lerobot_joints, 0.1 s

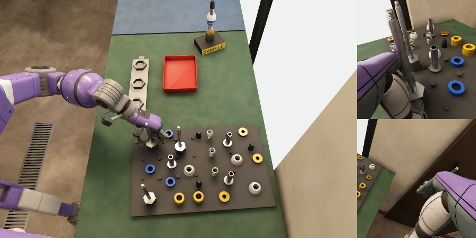R joints 135 30 -65 118 -96 111 -97, 418 -46 381, 0 0 -100, 100 0 0, 96, tips 15 -12 123, 21 106 124, 4 106 125, -13 107 122. L joints 11 47 12 124 49 -65 38, 435 301 35, 8 -36 -93, -98 -22 0, 16, tips 17 -24 107, 17 -66 108, 7 -44 64, -10 -40 59. Torso joints 437. Base. Camera 611 -33 806, -12 50 -86, 98 17 -4
{"right_j1.pos": 135.3, "right_j2.pos": 30.0, "right_j3.pos": -64.8, "right_j4.pos": 117.7, "right_j5.pos": -96.1, "right_j6.pos": 111.0, "right_j7.pos": -96.8, "right_grip.pos": 100, "right_thumb_x.pos": 14.9, "right_thumb_y.pos": -12.0, "right_thumb_z.pos": 123.1, "right_index_x.pos": 21.1, "right_index_y.pos": 105.6, "right_index_z.pos": 124.2, "right_middle_x.pos": 3.9, "right_middle_y.pos": 106.3, "right_middle_z.pos": 125.3, "right_ring_x.pos": -12.5, "right_ring_y.pos": 106.7, "right_ring_z.pos": 121.6, "left_j1.pos": 10.8, "left_j2.pos": 47.5, "left_j3.pos": 12.4, "left_j4.pos": 124.1, "left_j5.pos": 48.5, "left_j6.pos": -64.7, "left_j7.pos": 38.1, "left_grip.pos": 17, "left_thumb_x.pos": 16.9, "left_thumb_y.pos": -24.1, "left_thumb_z.pos": 107.0, "left_index_x.pos": 17.3, "left_index_y.pos": -66.4, "left_index_z.pos": 108.4, "left_middle_x.pos": 6.5, "left_middle_y.pos": -43.7, "left_middle_z.pos": 64.5, "left_ring_x.pos": -10.0, "left_ring_y.pos": -40.2, "left_ring_z.pos": 59.2, "t1.pos": 436.6, "forward.pos": 0.0, "left.pos": 0.0, "turn_left.pos": 0.0}

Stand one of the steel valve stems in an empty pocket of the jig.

{"right_j1.pos": 135.3, "right_j2.pos": 30.1, "right_j3.pos": -64.8, "right_j4.pos": 117.7, "right_j5.pos": -96.1, "right_j6.pos": 111.0, "right_j7.pos": -96.8, "right_grip.pos": 100, "right_thumb_x.pos": 14.9, "right_thumb_y.pos": -12.0, "right_thumb_z.pos": 123.1, "right_index_x.pos": 21.1, "right_index_y.pos": 105.6, "right_index_z.pos": 124.3, "right_middle_x.pos": 3.9, "right_middle_y.pos": 106.3, "right_middle_z.pos": 125.3, "right_ring_x.pos": -12.6, "right_ring_y.pos": 106.7, "right_ring_z.pos": 121.6, "left_j1.pos": 12.0, "left_j2.pos": 49.0, "left_j3.pos": 14.1, "left_j4.pos": 123.7, "left_j5.pos": 50.1, "left_j6.pos": -66.4, "left_j7.pos": 39.2, "left_grip.pos": 2, "left_thumb_x.pos": 16.9, "left_thumb_y.pos": -30.5, "left_thumb_z.pos": 104.0, "left_index_x.pos": 19.4, "left_index_y.pos": -55.4, "left_index_z.pos": 103.7, "left_middle_x.pos": 6.5, "left_middle_y.pos": -44.3, "left_middle_z.pos": 63.4, "left_ring_x.pos": -10.0, "left_ring_y.pos": -41.1, "left_ring_z.pos": 57.2, "t1.pos": 436.7, "forward.pos": 0.0, "left.pos": 0.0, "turn_left.pos": 0.0}
